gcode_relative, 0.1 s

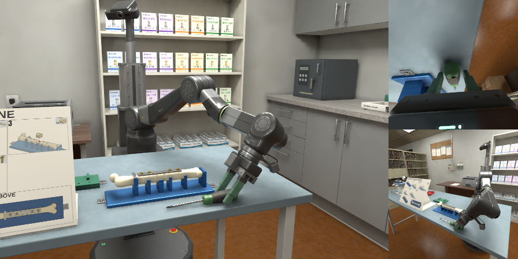R 781 88 868, -2 -58 -82, 100 -3 0, 49. Base. Camera 1485 -268 1227, -91 35 -21, 35 94 1

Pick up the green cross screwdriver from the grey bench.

G91 G1 X0.0 Y0.0 Z0.0 A0.1 B0.0 C0.0 S14.7
